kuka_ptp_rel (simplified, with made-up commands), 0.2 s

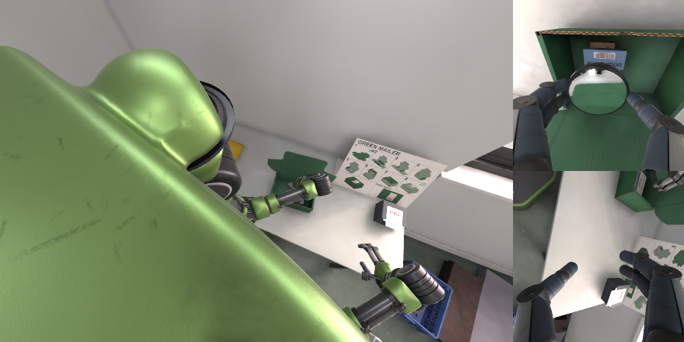R joints 7 -10 118 -4 -110 -64, 428 -200 196, 33 48 -82, 47 67 58, 60, tips 0 -39 145, 12 38 147, -12 38 146. L joints -17 0 95 -33 -111 -45, 464 173 119, 25 2 -97, -49 86 -11, 82, tips 0 50 146, 12 -49 146, -12 -50 147. Torso joints 787. Base. Head 52 62. Camera 72 50 974, 29 37 -88, 79 -61 0

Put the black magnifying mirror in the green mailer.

R: GRIP(60.1)
L: PTP_REL {A1 -0.22, A2 3.46, A3 -9.36, A4 0.68, A5 0.32, A6 3.64}
L: GRIP(67.3)
